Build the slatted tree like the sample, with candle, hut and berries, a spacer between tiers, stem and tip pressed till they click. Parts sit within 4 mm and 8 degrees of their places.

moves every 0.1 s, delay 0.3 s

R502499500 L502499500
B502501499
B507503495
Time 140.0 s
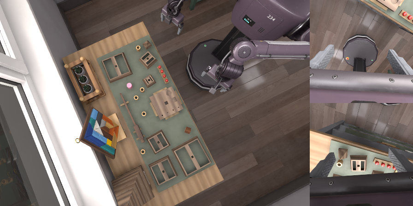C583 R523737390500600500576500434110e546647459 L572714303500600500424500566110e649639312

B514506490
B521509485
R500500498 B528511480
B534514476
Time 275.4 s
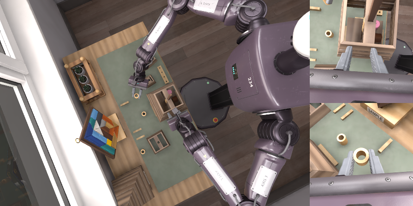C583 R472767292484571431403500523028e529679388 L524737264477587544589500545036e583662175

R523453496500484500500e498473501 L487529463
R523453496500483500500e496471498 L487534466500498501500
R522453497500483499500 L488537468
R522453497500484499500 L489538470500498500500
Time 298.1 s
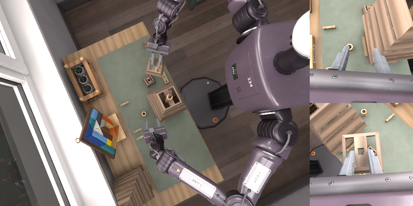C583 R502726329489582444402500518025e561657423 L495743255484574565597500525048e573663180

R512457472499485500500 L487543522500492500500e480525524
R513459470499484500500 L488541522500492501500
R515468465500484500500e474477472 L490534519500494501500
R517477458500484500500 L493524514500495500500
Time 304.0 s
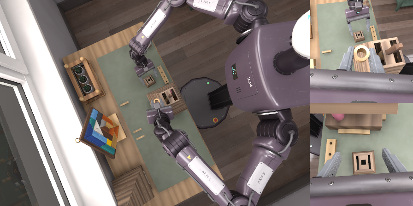C583 R492776321532582452416500445084e526670385 L503706279487574566598501519029e570652183

R501498499 L523506511500504500500
L512507505
hold
L500500500
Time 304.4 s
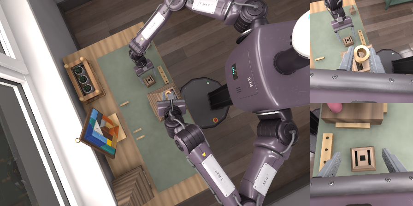C583 R491779323531582452416500445084e525672384 L517696286494575566600500508029e571648182

R502499500500499500500
hold
L502499500
hold
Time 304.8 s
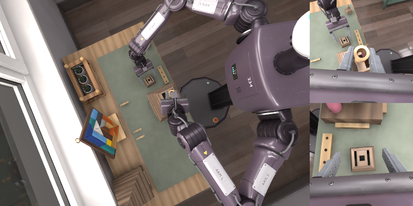C583 R491779323531582452416500445084e525672384 L519698287496574567600500507029e571649182

hold
R501507500 L501500500
R501515499 L501502500
R502520499 L501506500
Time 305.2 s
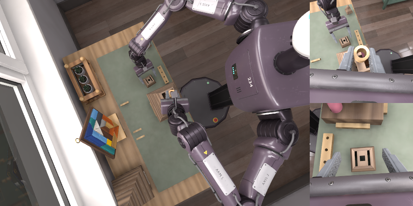C583 R491779323532582452417500445084e525672383 L519698287496574567600500507029e571649182

R501521500500501500500 L502510499
R501519500 L502516500
R502515500500500500477 L502521500e498505501
R501508500 L501525500
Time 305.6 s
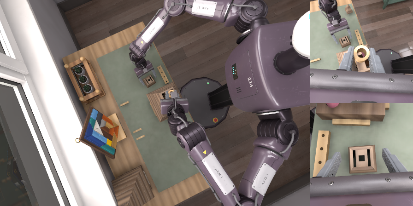C583 R491786322532582452417500445084e525676380 L519700287496575567600500507029e571650182

L501526500
R501499500 L501521500
L501514500500500500511
L502507500
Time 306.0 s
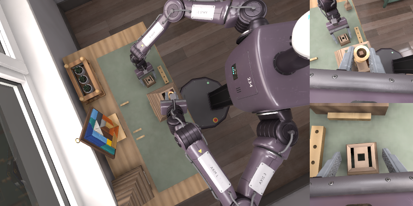C583 R491792322532581452416500445084e525681377 L519708287496574567600500507029e571652182

hold
hold
R501499500500500501496
hold
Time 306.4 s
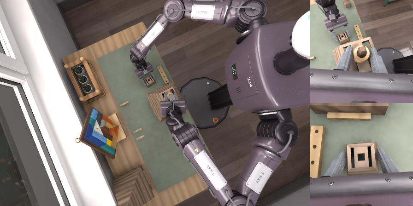C583 R491792322532582452416500445064e525681377 L519715287496574567600499507036e570655182

hold
hold
hold
hold
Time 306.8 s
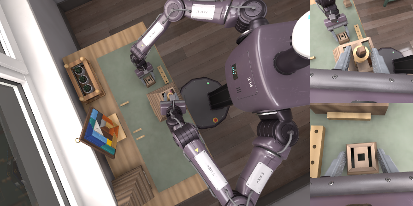C583 R491792322531582452416499445064e525681377 L519715287496574567600500507040e570655182

hold
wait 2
R502485500 L502492494
R502469499 L502484486
R504457495500501500500 L503479479
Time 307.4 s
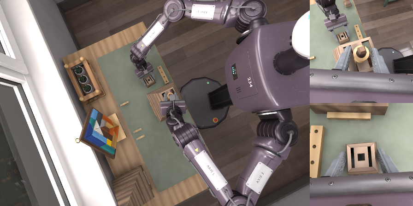C583 R491792322531582452416499445064e525681377 L519715287496574567600499507040e570655182

R509452491 L505478474
R510449488500501500500 L507480467
R511448487500502500500 L508485461
R511447486 L508493459e529497488
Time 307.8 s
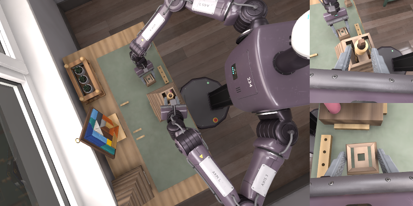C583 R492778321530582451416499446064e525673384 L520708280496574567600500507040e575654179

R511448486500501499500 L508501461
R511449486500501499500 L507504468
R511449486500502499500 L505505477
R511449487 L503503489
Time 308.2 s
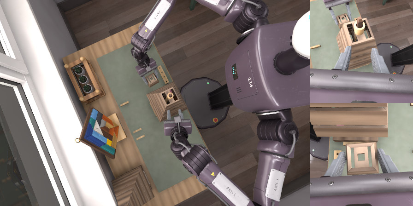C583 R497755315529582451415499448064e528661393 L523704263496574567600500507040e588652174

R511449487500501500500
R511449488500502500500
R511449487e504480501
R511448487500501499500e503479498
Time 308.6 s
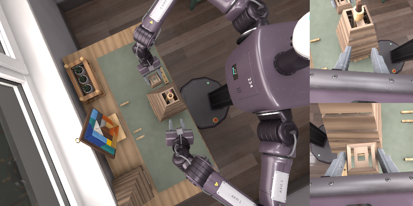C583 R501733309528582451413500450064e532653397 L525705255496574567600499507040e595654171

R512448485500501500500e503480498 L501499500
R515452482500502500500
R519458477
R525473469500502499500
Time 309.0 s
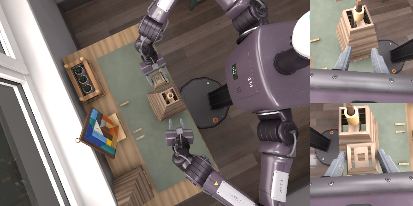C583 R506710303527582450412500452064e534644398 L525705255496574567600499507040e595654171

R528488463
R523502470499501500500
R515508481
R508507492
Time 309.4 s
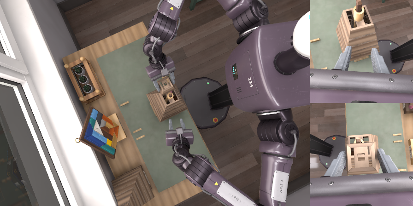C583 R515695291526582450411500455064e534638395 L525705255496574567600500507040e595654171

R504502499
hold
hold
hold
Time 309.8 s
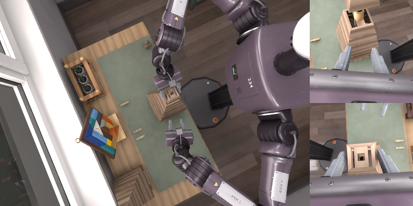C583 R520698283525582449410500455064e531640391 L524705255496574567600499507040e595654171

hold
R500500501
R500500502 L501500502
hold
hold
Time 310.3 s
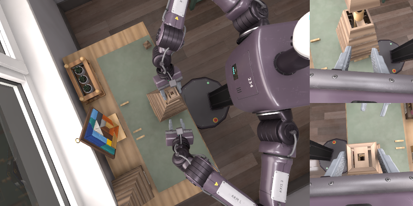C583 R520698283525582449410500455064e531640391 L525705255496574567600500507040e595654171

hold
R502510501
R501521501
R501522501499501500500
